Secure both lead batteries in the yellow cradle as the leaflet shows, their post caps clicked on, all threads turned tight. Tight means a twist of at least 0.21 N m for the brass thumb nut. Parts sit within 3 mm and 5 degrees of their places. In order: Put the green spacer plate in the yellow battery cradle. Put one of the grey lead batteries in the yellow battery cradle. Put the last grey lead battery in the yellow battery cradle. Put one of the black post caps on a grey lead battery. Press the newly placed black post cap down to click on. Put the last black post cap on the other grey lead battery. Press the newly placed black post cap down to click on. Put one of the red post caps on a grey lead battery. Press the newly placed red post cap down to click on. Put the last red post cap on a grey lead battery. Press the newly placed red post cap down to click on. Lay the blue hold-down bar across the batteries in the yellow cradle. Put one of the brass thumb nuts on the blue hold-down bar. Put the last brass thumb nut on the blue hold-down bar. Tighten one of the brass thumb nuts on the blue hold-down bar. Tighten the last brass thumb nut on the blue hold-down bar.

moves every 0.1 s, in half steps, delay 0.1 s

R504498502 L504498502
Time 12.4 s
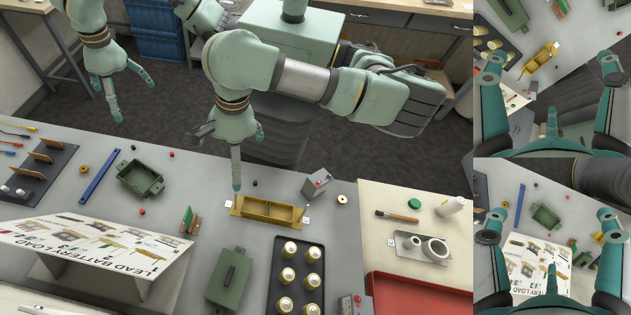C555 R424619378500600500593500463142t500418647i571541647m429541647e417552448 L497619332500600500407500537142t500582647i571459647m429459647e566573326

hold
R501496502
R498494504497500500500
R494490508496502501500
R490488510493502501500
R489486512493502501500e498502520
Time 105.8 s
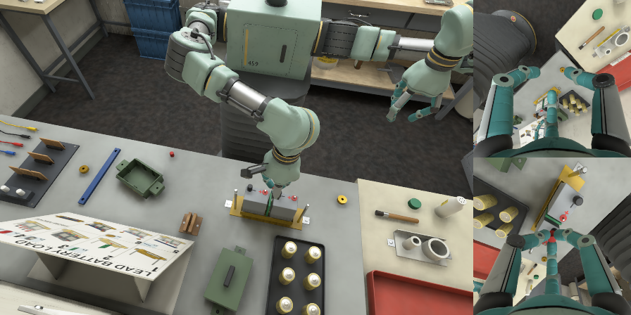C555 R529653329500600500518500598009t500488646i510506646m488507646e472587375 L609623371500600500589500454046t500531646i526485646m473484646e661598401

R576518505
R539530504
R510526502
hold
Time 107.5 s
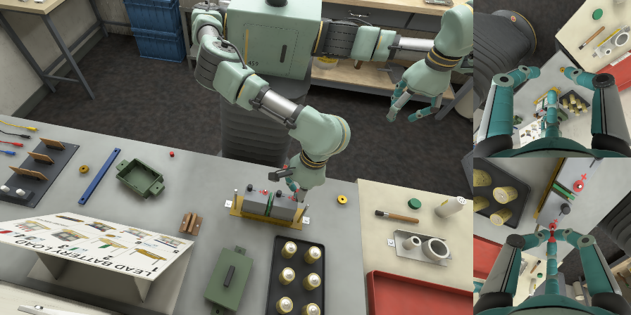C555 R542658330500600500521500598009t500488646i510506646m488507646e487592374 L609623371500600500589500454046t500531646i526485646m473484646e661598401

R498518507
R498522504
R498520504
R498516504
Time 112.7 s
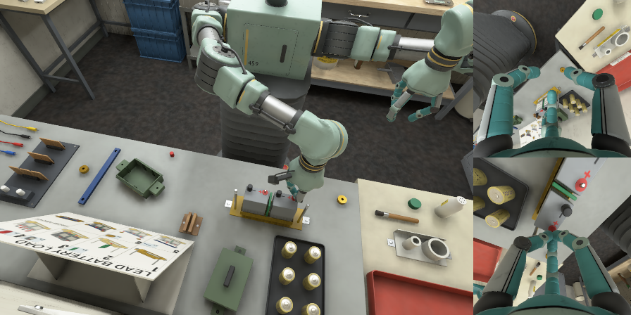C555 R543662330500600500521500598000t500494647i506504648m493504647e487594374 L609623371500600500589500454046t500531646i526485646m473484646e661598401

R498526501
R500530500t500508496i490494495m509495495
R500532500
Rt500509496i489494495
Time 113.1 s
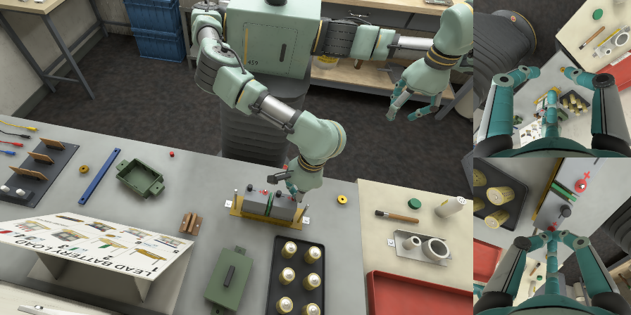C555 R542662330500600500521501598000t500493647i506504647m492504647e488595374 L608622371500600500589500454046t500531646i526485646m473484646e661598401

Ri488493495m511494494
R501532502t500511495i487492494m512493493
Rt500511494i486492493m513493492
Rt500512494i485491492m514492492
Rt500513493i484490491m515492490
Rt500514492i483490490m516491489
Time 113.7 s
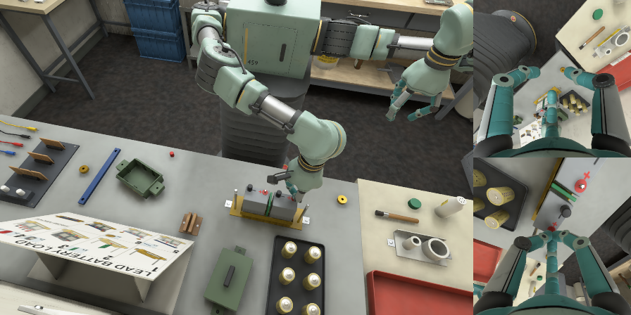C555 R542662330500600500521500598000t500493648i506504647m492504647e488595374 L608622371500600500589500454046t500531646i526485646m473484646e661598401

Rt500515492i482489489m517490489
R501528502
R501506502t500510494i487492492m513493492
R497482503t500503497i496497497m505497496
R480458514t500493499i506503500m496503499
R456442528t500496500i503501500m498501500
R424458547t500490500i508505500m492504500
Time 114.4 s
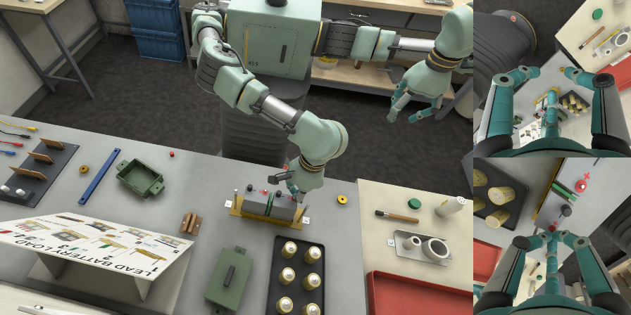C555 R542660330499600500521500598000t500492647i507504647m492504646e487593374 L609623370499600500589501454046t500531646i526485646m473484646e661598401

R402488557t500496500i504502500m496502500
R390510562t500492500i508505500m492504500
R390516562t500497500i504502500m497502500
R393518562t500494500i506503500m494504500
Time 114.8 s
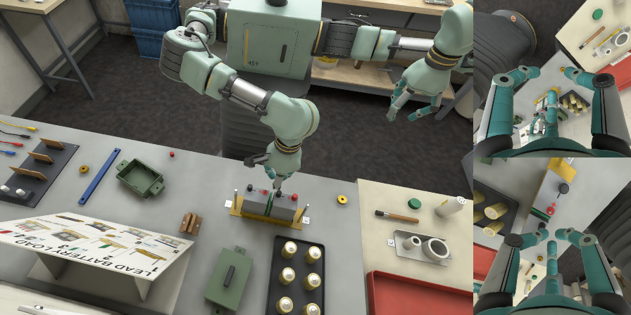C555 R526656339500600499521501598015t500484647i513508646m487507646e465586375 L608622371500600500589500454046t500531646i526485646m473484646e661598401

R395518561i504502500
R393518562m497502500
R392518563
R390518562
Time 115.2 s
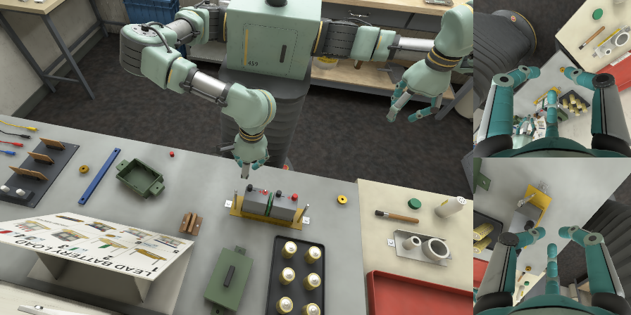C555 R506660350500600500521500598027t500479647i518511646m481511646e443586380 L609623371499600500589500454046t500531646i526485646m473484646e661598401

R390516562
R392516560
R392518560
R392518560
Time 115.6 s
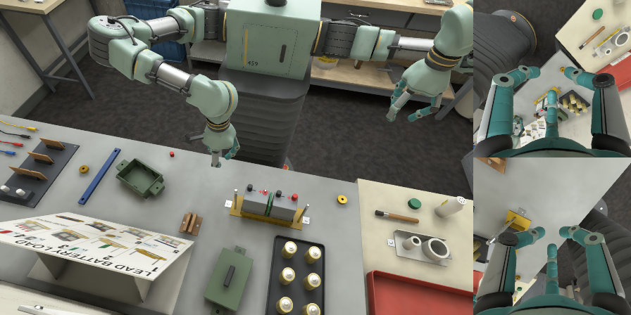C555 R483664362500600500521500598028t500478647i519511646m481511646e419588393 L608623371500600500589500454046t500531646i526485646m473484646e661598401

R392518560
R392516560e416508587
R392516560
R392520560
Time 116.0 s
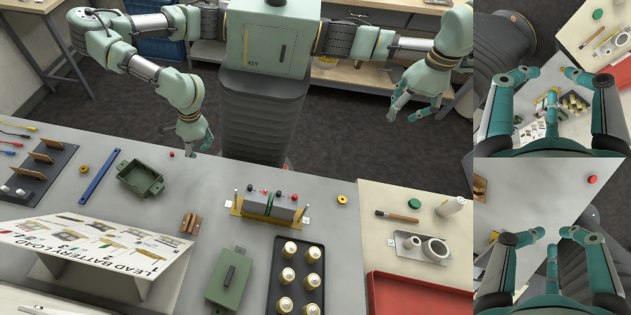C555 R465667371500600500521500598028t500478647i519511646m481511646e406590405 L609623371500600500589500454046t500531646i526485646m473484646e661599401

R396526559
R411546552
R432564540
R461570525
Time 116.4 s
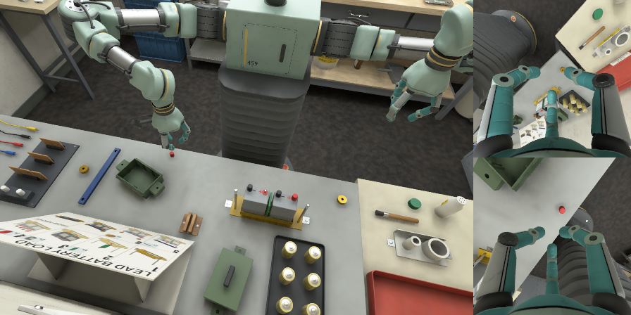C555 R444674383500600500521500598028t500478647i519511646m481511646e391596426 L608622371500600500589500454046t500531646i526485646m473484646e661599401

R482556510
R495532504
hold
hold
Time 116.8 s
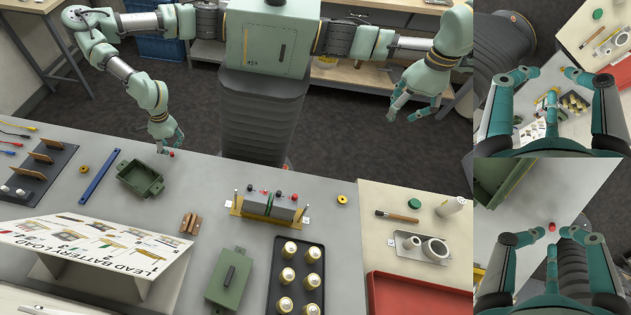C555 R441684385500600500521500598028t500478647i519511646m481511646e390601427 L608623371500600500589500454046t500531646i526485646m473484646e661598401

R500498503
hold
hold
hold
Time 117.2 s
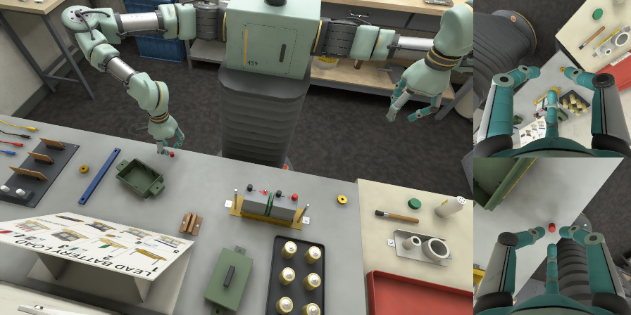C555 R441684385500600500521500598028t500478647i519511646m481511646e390601427 L608623371500600500589500454046t500531646i526485646m473484646e661598401

hold
hold
R501498502
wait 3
R501506502
R504516502
R503526503e506506485
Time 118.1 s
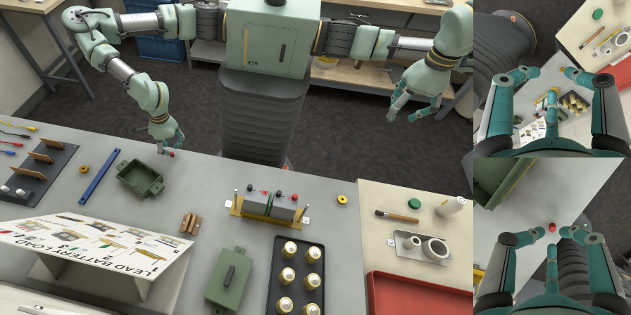C555 R441684385500600500521500598028t500478647i519511646m481511646e390601427 L608623371500600500589500454046t500531646i526485646m473484646e661598401

R501528502e506510485
R500526503
R500522503
R500516503
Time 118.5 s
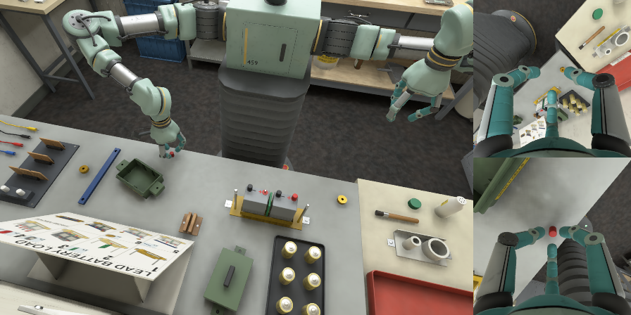C555 R441690385500600500521500598028t500478647i519511646m481511646e390604425 L608623371500600500589500454046t500531646i526485646m473484646e661598401

R500512503
hold
hold
hold
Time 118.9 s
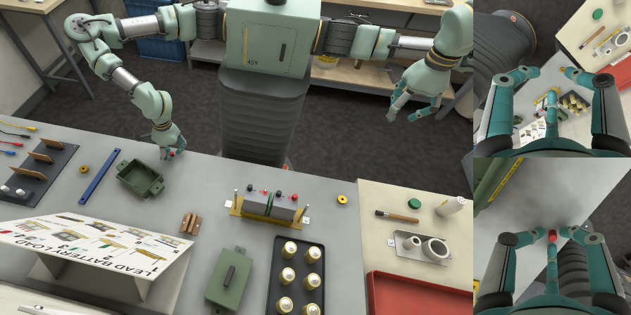C555 R441692385500600500521500598028t500478647i519511646m481511646e391605424 L608623371500600500589500454046t500531646i526485646m473484646e661598401

Rt500505500i496498500m504498500
hold
Rt500505500i496498500m504498500
Rt500505500i496497500m504498500
Rt500505500i496497500m504498500
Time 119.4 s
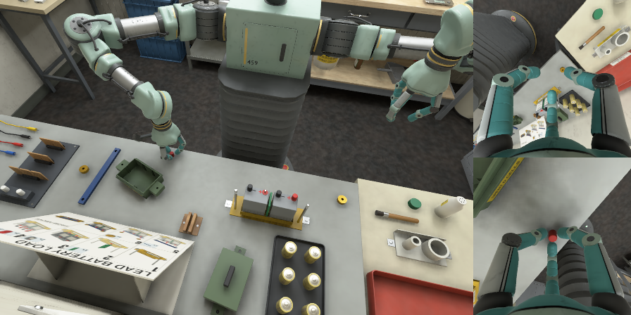C555 R441692385500600500521500598020t500483647i516509647m484509646e391605424 L608623371500600500589500454046t500531646i526485646m473484646e661598401

Rt500505500i496497500m504498500
Rt500505500i495498500m504497500
Rt500502499i496498498m503498499
Rt500507496i490495494m509494495
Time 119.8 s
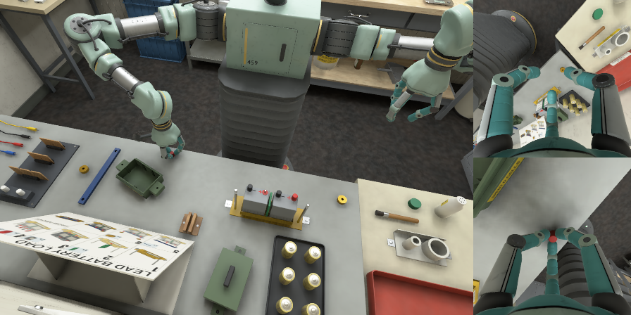C555 R441692385500600500521500598012t500488647i513507647m487508647e391605424 L608623371500600500589500454046t500531646i526485646m473484646e661598401

Rt500511493i485491490m515491490
Rt500513493i484491490m516491489
Ri485491491
hold
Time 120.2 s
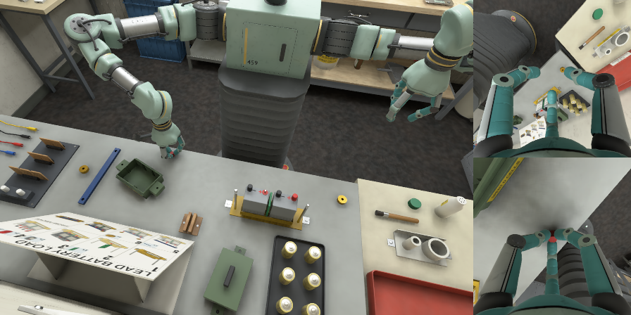C555 R441692385500600500521500598009t500489646i511506646m488507646e391605424 L608623371500600500589500454046t500531646i526485646m473484646e661598401

Rt500511494m515491491
hold
hold
R503472500
R507446496
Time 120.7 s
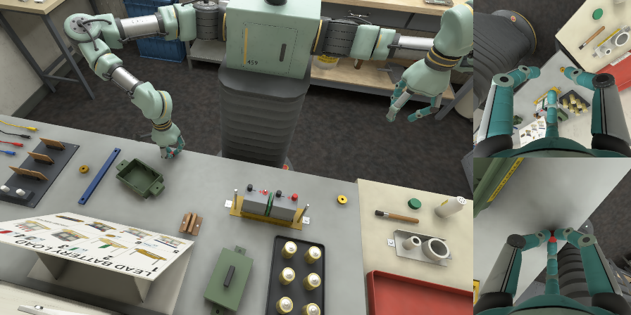C555 R441692385500600500521500598009t500489646i511506646m489507646e391605424 L608623371500600500589500454046t500531646i526485646m473484646e661598401

R527428483
R548432471
R574442455
R589454445e562466408
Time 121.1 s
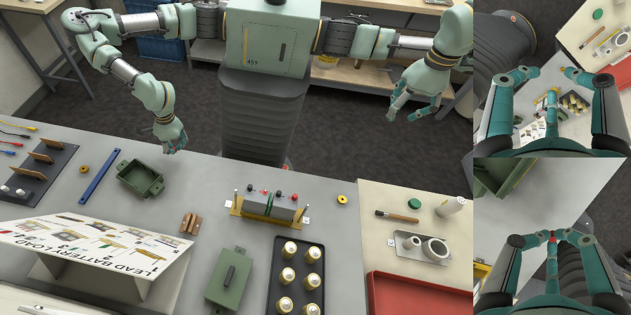C555 R447680381500600500521500598009t500489646i511506646m489507646e393599421 L608622371500600500589500454046t500531646i526485646m473484646e661598401

R598460440
R598462440
R598460440
R597462441
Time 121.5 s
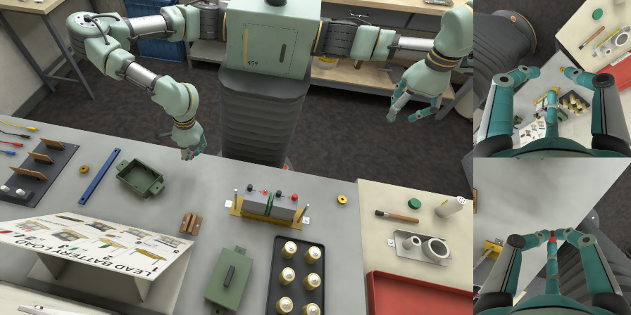C555 R465673369499600500521500598009t500489646i511506646m488507646e405593404 L609623371500600500589500454046t500531646i526485646m473484646e661598401

R595462440
R595462440
R595462440
R595462440
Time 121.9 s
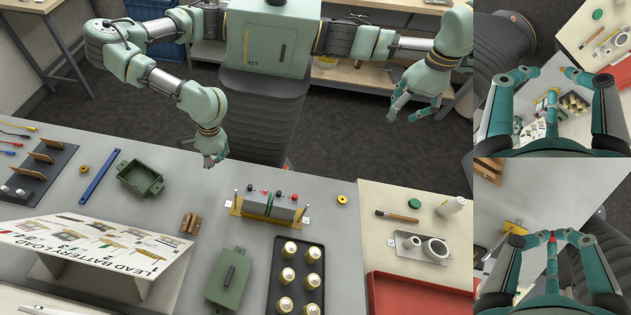C555 R486665356500600500521500598009t500489646i511506646m488507646e426589388 L609623371500600500589500454046t500531646i526485646m473484646e661598401

R595462440
R597462441
R595462440
R594462441
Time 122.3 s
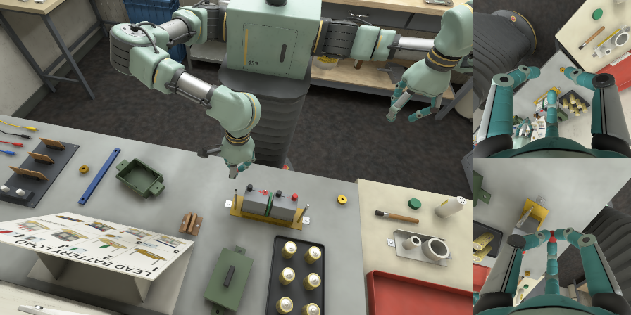C555 R502660346499600501521499598009t500489646i511506646m488507646e440587381 L609623371500600500589500454046t500531646i526485646m473484646e661598401

R592466442
R585476449
R559500465
R530520483i484493491
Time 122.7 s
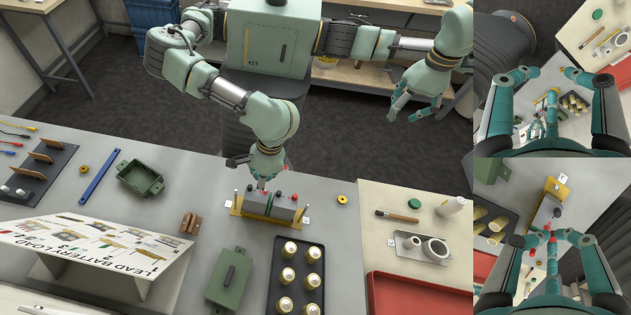C555 R519654335500600501521500598009t500489646i511506646m488507646e460586376 L609623371500600500589500454046t500531646i526485646m473484646e661598401

R507522496
R498510501
hold
hold
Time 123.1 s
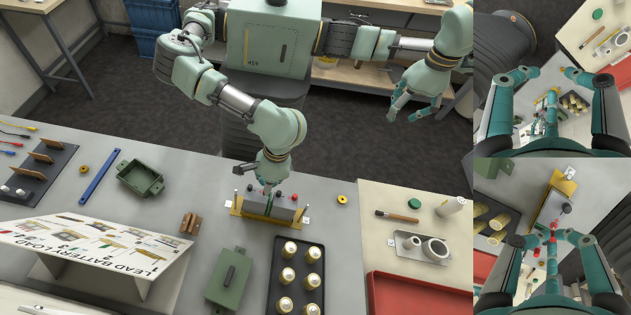C555 R522658334500600500521500598009t500489646i511506646m488507646e465588375 L608623371500600500589500454046t500531646i526485646m473484646e661598401

hold
hold
hold
hold
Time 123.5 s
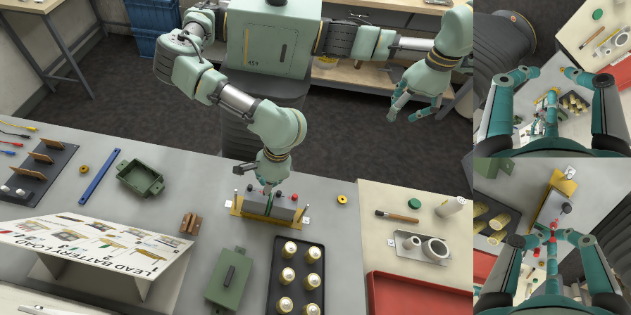C555 R522658334500600500521500598009t500489646i511506646m488507646e465588374 L609623371500600500589500454046t500531646i526485646m473484646e661598401

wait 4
R495498504
hold
hold
R498496504
hold
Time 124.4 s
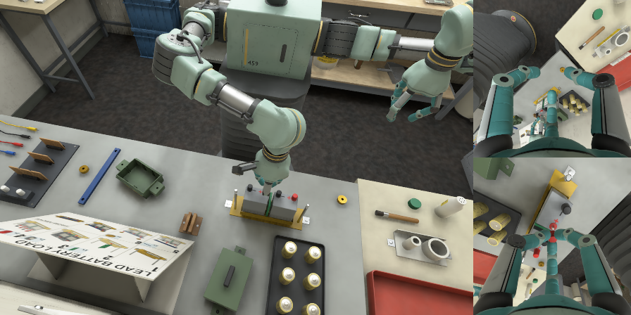C555 R521658334500600500521500598009t500489646i511506646m488507646e464588375 L609623371500600500589500454046t500531646i526485646m473484646e661598401

Ri485491491m516492491
hold
hold
hold
R498504504
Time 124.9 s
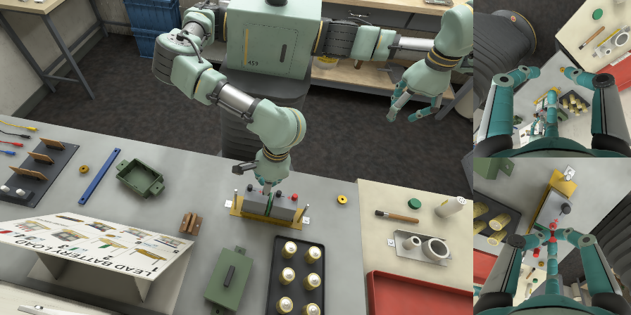C555 R522658334500600500521500598009t500489646i511506646m489507646e464588375 L609623371500600500589500454046t500531646i526485646m473484646e661598401

R498512504
R499520506
R498522504
R500520503
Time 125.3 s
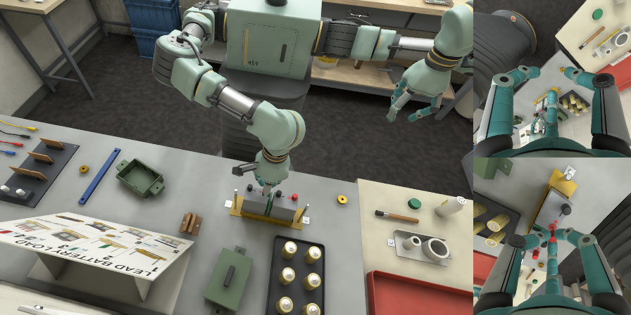C555 R522660334500600500521500598009t500489646i511506646m489507646e464590374 L609623371500600500589500454046t500531646i526485646m473484646e661598401

R498516501
R500512503
R498510504
R498508504
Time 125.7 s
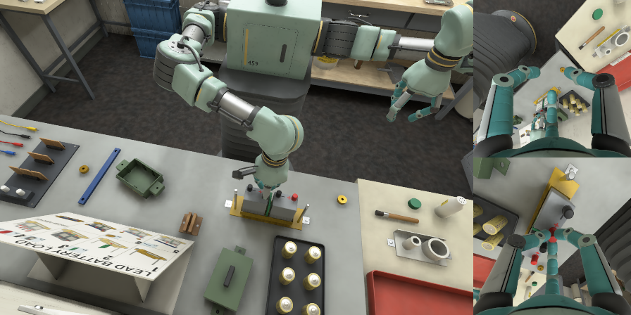C555 R522664334500600500521500598009t500489646i511506646m489507646e464592374 L609623371500600500589500454046t500531646i526485646m473484646e661598401

R497506503
hold
hold
Rt500508496i488495494m512493493
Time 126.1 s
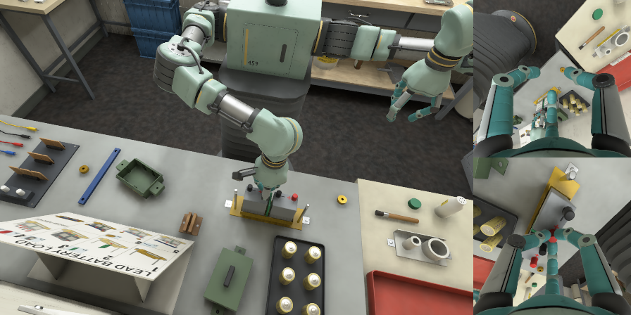C555 R522665334500600500521500598009t500489646i512506646m489507646e464593373 L609623371500600500589500454046t500531646i526485646m473484646e661598401

Rt500503499i496498498m504497498
Rt500499500i501500500m499500500
Rt500498500i502501500m498501500
Rt500497500i503501500m497502500
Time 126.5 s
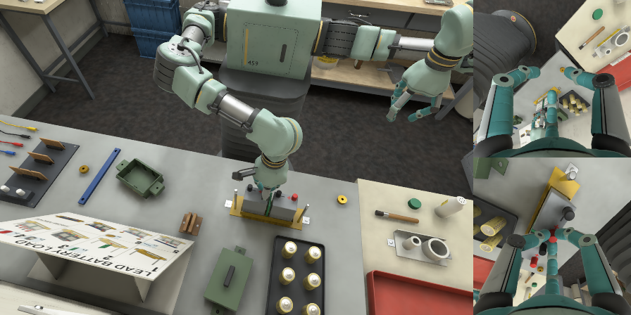C555 R522665334500600500521500598013t500487646i513507647m487508646e464593373 L609623371500600500589500454046t500531646i526485646m473484646e661598401

Rt500496500i503502500m497502500
Rt500493500i505503500m495503500
Ri503503500m497502500
Ri502502500
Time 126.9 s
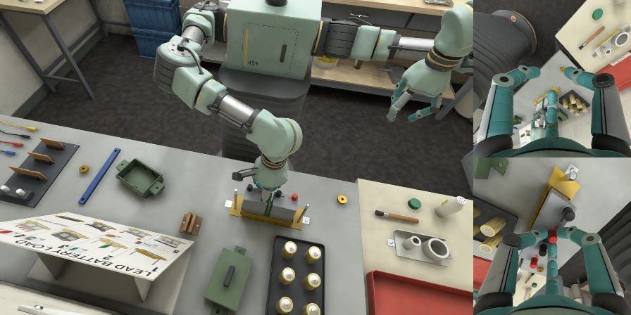C555 R522666334500600500521500598023t500481646i517509646m483510646e464593373 L609623371500600500589500454046t500531646i526485646m473484646e661598401

hold
R500496503m499500500
R500488503
R499480506
R499476506
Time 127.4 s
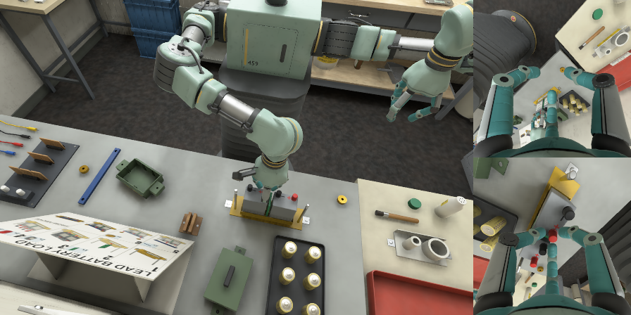C555 R522664334500600500521500598026t500479646i518510646m482511646e464592374 L609623371500600500589500454046t500531646i526485646m473484646e661598401

R498476504
hold
hold
hold
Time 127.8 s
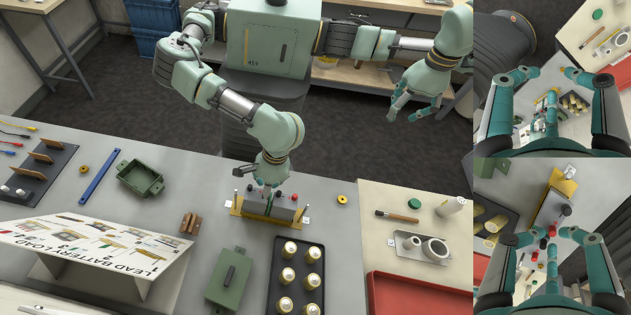C555 R522661334500600500521500598026t500479646i518510646m482511646e464590374 L609623371500600500589500454046t500531646i526485646m473484646e661598401

Rt500503500i497498500m503498500
Rt500504500i496498500
Rt500504500i496498500m503498500
Rt500504500i496498500m504498500
Rt500504500i496498500m504498500
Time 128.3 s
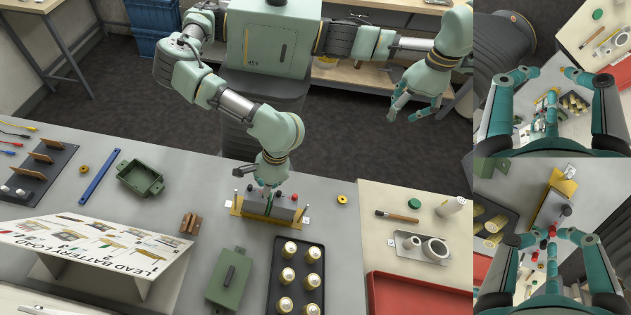C555 R522661334500600500521500598018t500483646i514508647m485509646e464590374 L609623371500600500589500454046t500531646i526485646m473484646e661598401

Rt500504500i496497500m504498500
Rt500504500i496497500m504498500
Rt500504500i496497500m504498500
R498496504t500504500i495498500m504497500
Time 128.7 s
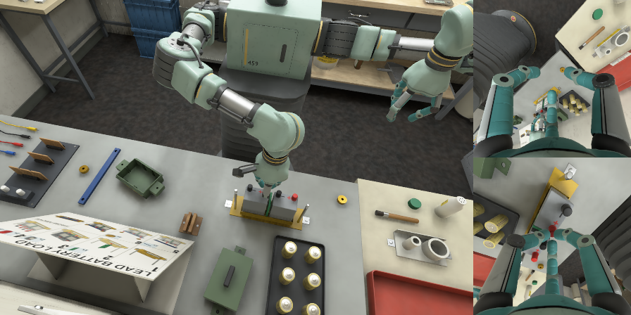C555 R522661334500600500521500598007t500489646i509505647m490506646e464590374 L609623371500600500589500454046t500531646i526485646m473484646e661598401

Rt500504500i495498500m504497500
Rt500504500i495498500m504497500
Rt500504500m504498500
Rt500502499i496497498m503498498
